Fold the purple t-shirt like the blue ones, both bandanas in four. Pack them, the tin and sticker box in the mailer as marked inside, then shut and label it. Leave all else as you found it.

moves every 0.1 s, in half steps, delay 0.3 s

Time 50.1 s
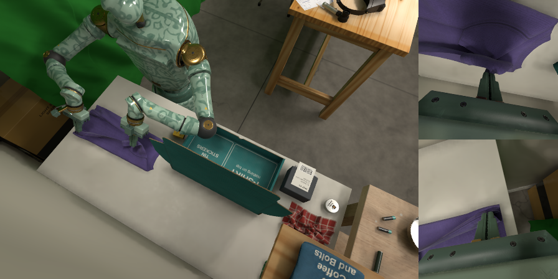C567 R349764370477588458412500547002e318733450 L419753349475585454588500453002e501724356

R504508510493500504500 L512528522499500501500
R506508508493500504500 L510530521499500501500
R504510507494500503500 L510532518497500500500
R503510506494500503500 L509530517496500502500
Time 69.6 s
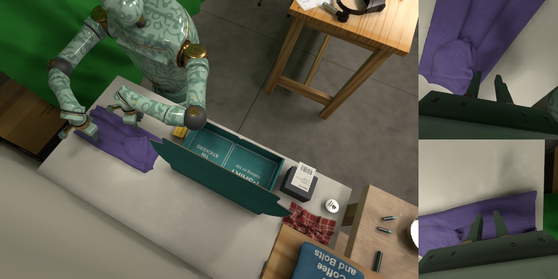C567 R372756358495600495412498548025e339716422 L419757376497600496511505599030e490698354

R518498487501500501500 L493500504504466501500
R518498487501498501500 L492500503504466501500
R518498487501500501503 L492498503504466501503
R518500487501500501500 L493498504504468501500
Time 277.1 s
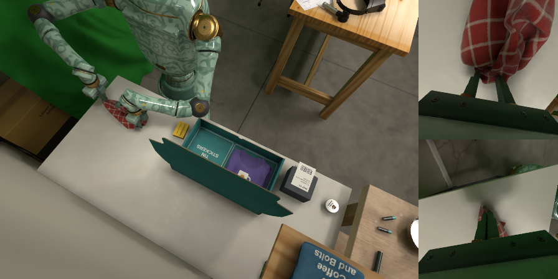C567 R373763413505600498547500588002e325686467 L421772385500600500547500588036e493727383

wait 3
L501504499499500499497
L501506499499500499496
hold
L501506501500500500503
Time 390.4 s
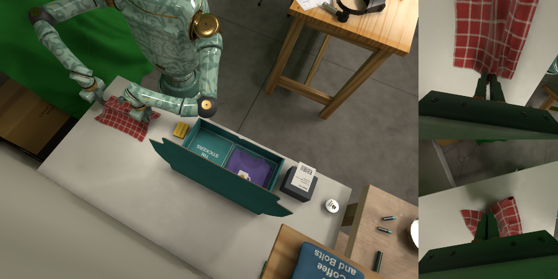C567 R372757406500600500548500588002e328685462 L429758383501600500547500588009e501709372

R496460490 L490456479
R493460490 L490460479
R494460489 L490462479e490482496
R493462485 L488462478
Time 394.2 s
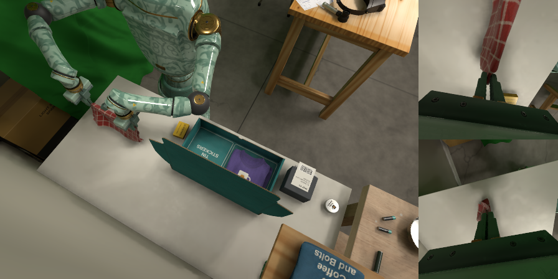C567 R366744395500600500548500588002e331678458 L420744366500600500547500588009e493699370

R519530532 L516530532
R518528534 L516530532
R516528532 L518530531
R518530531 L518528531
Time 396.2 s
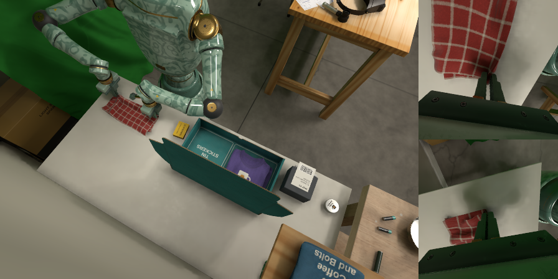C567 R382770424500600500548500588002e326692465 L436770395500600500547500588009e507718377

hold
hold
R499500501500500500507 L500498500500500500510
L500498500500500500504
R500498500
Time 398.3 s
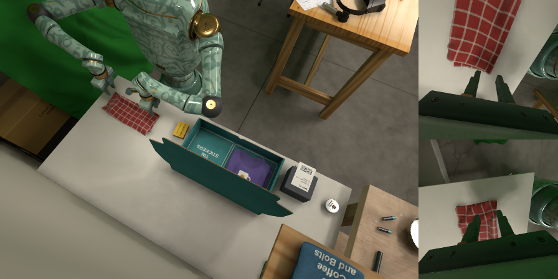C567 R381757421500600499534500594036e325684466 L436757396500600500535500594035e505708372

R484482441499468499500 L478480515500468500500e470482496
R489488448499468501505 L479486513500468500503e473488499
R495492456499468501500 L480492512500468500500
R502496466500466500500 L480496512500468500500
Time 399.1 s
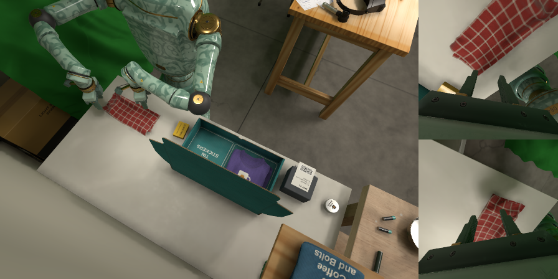C567 R376749398500600501484499599051e332683455 L427749401500600500484500599046e493698370

R516498474501468499500 L479500510499468501500
R519500471500466500505 L479498510499468501503e476496505
R521500473499466499500 L478500512499468501500
R523500475499468499503 L476500510499468501500
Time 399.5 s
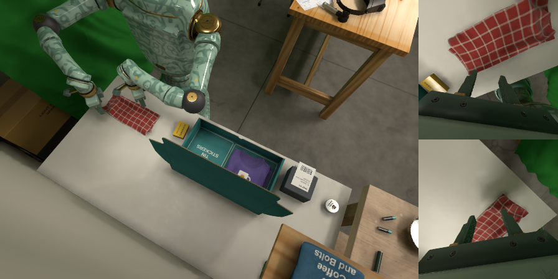C567 R378749393501600501460499591056e336686451 L423749403499600499460501592049e488695370

R526500475500468500500 L476500510499468501500
R528502474500468500500 L476500510500468503503
R531502474501468499500 L478502512500468503500
R532502475501468499505 L476502510500468500500
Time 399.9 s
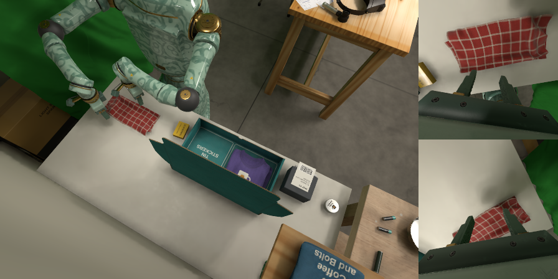C567 R382749386501600502438500578064e341688446 L418749405499600498438501579052e482694371

R532502478499470499500 L476502510500468500500
R529500484499474499500 L480502509499474501500
R521500490500482500500 L486500506499482501500
R514500494500490500500 L492500503500490503500e494506503
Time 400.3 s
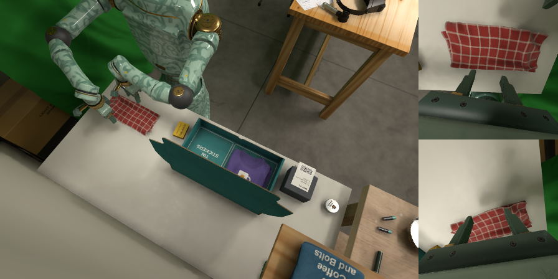C567 R390750380501600503418499558069e350691439 L412750408499600497419501558055e474691373

Le499508501
L499498501500500500500
hold
L501500501
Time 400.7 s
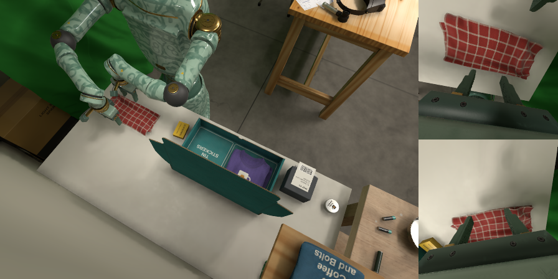C567 R394750378501600503412500548069e353692437 L409750409499600497412500548055e472691374

R500500500
hold
L501500501
hold
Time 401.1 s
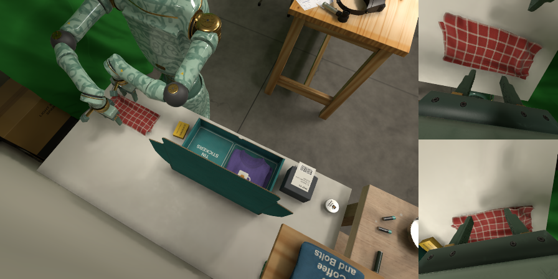C567 R394750378501600503412500548069e353692437 L409750409499600497412500548055e472691374

hold
R496498504500504500500 L504498498500504500500
R492498509500510500497 L510498496500510500500
R488498513499518501500 L514500491500518500500
R483500517499526501500 L517500488501526499497
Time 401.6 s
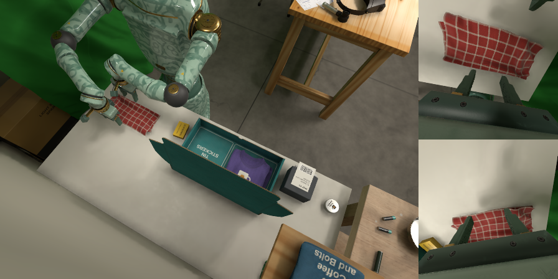C567 R394751378501600503412500548069e353692437 L409751409499600497412500548055e473691374

R481500520499530501500e475486518 L518500487501530499500
R479500522500530500495 L518500484500530500500
R479500522500530500500 L518500481500530500500
R482500522499532501497 L518500484501530499500e521516495
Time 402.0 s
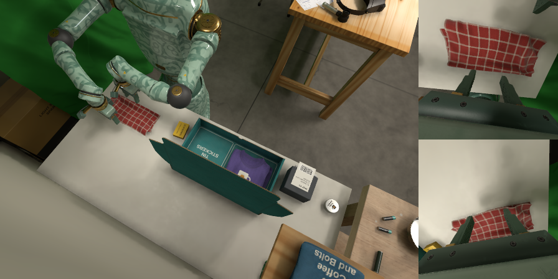C567 R391750380501600502419500559066e349691439 L412751407499600498419500559052e476692373

R482500522499532501500 L517500483500532497500e521516495
R482500522501530501497 L515500481499532499496
R483498520501530501500 L517502483501530499500
R485500522499532501500 L515502481501530499500
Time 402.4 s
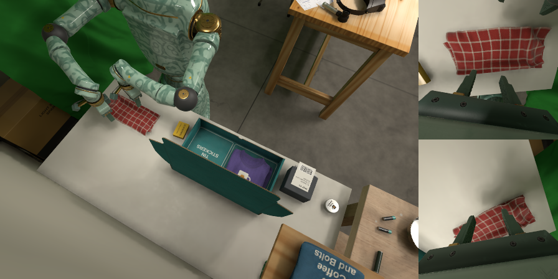C567 R386751385501600501436500576058e344689443 L415751403498600499435500576052e481695371

R486502523499530501500 L514500480500530500500
R484502523499530501495 L515502481500530500497
R485500522500530500500 L515502481501530499500
R488500522500530500500 L514502480500530497500
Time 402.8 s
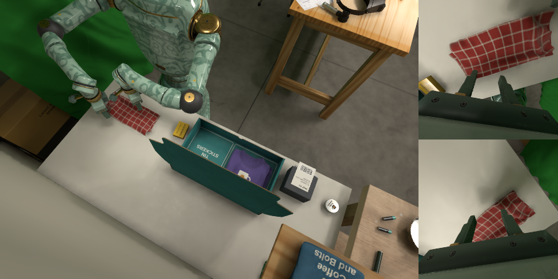C567 R383751389501600501456500590055e339687447 L419751399499600500456500590048e486697371

R489502523500532500500 L514502477499532499500
R489504526500530500496 L512504476500530500500
R488506527501530501500 L512506473500530500500e521520504
R489506529501530501500 L511506469500530500497e518522504
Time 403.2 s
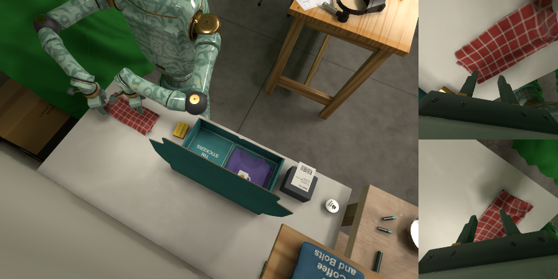C567 R379751394500600500478500598050e335685451 L422752394500600500478500598045e491699370

R491508530500532500500 L511508466500530500500
R491510530500532500495 L509512467500532500500
R491512527500530500500 L508514469499532501500
R492514526500530500500 L508514472499530501500
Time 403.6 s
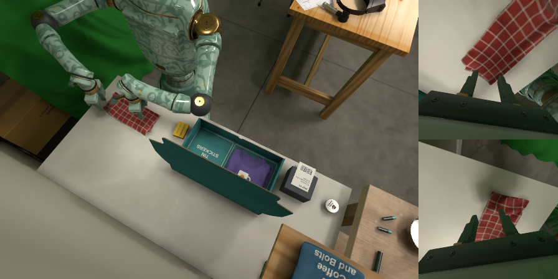C567 R377753400500600500502500600046e332684455 L424753388500600500502500600042e495703371

R496516524500530500500 L508516474499530499500
R496518518500530500497 L505520477499530499496
R498522514500528500500 L501522484500528500500
R499526510500524500500 L501526490499524501500
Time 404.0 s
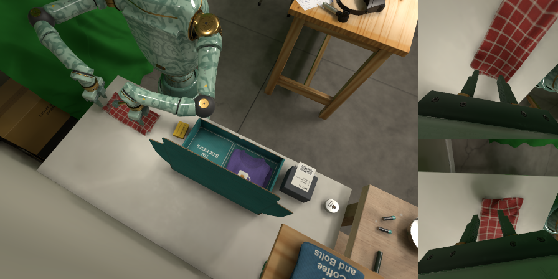C567 R375756406500600500525500597041e329684460 L426756381500600501526500597042e498707371

R499536507 L501536493499514501500
R499544504500504500500 L503546497
R500538503 L500542500
R501526501 L500528500
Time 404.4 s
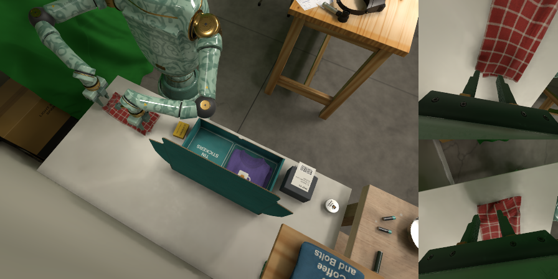C567 R374762409500600500546500589038e328687462 L427762377500600500547500588038e500713374

R501514501 L501514501
hold
hold
hold
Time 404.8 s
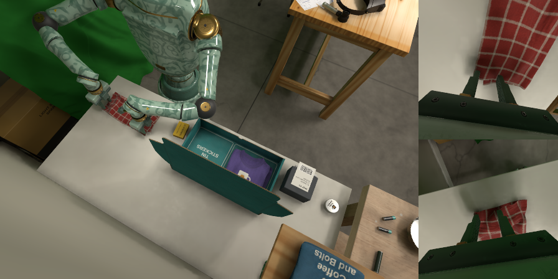C567 R374769409500600500547500588038e329691462 L427770376500600500547500588038e500716375

hold
L500498500
L497498500
hold
L500498500
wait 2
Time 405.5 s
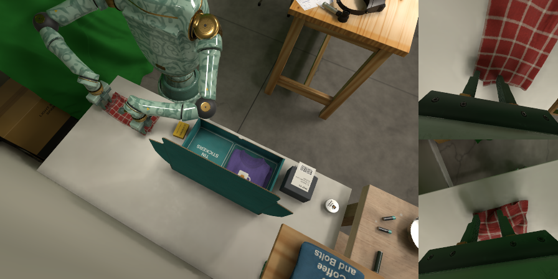C567 R374770409500600500547500588038e329692462 L426770376500600500547500588038e499717376

hold
R500502500 L501500501
R500504500 L501504501
R501504501
R501504501 L499504501
R501504501 L499504501
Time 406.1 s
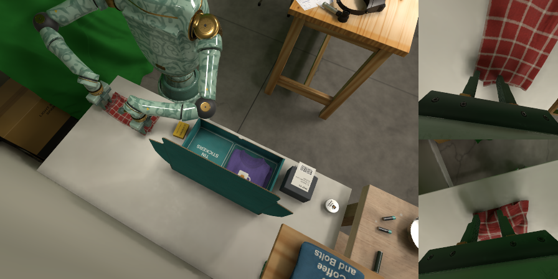C567 R374770409500600500547500588038e329692462 L426770376500600500547500588038e499717376

R500504503 L501504501
R500504500 L501504501
R500504500 L500504500
R500504500 L500504500
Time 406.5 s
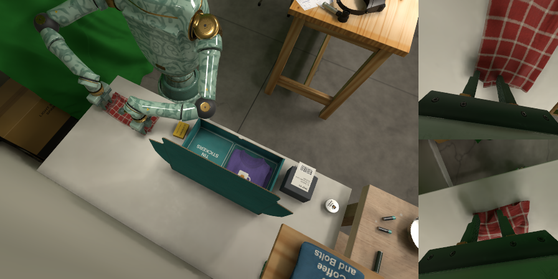C567 R374771409500600500547500588038e329692461 L426772376500600500547500588038e499717376

R500506500
L500506500
hold
hold
hold
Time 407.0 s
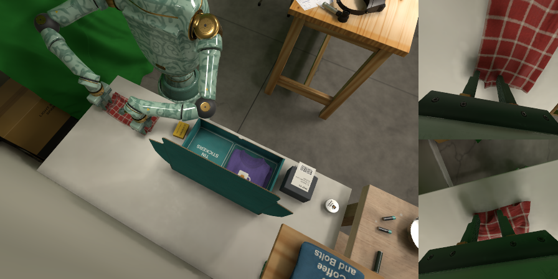C567 R374772409500600499547501588038e329693461 L426772376500600500547500588038e499718376

R500504503501500501496 L500504500500500500497
L500504500500500500497
R500504500 L500504500500500500497
R500504500501500499500
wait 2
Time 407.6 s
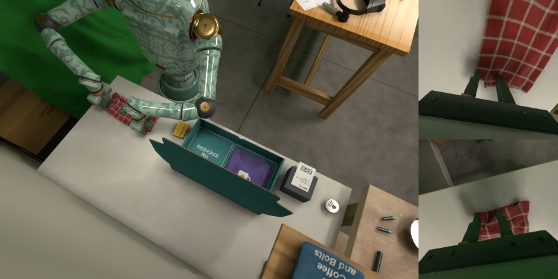C567 R374772409499600499547501588034e329693461 L426772376500600500547500588032e499718376

R500504500500500500496 L501504501500500500497
L500504500500500500496
R500504503 L500504500
hold
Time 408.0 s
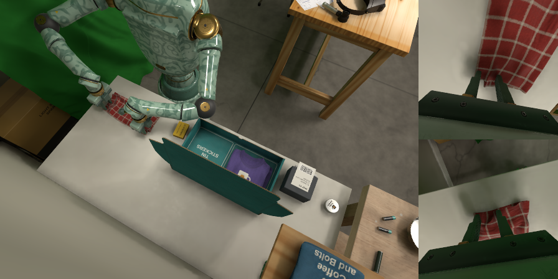C567 R374772409500600500547501588034e329693461 L426772376500600500547500588029e499718376

R501504501501500499496 L500504500500500500497
L500504500500500500508
hold
hold
R500506503500500500496 L501504501500500500496
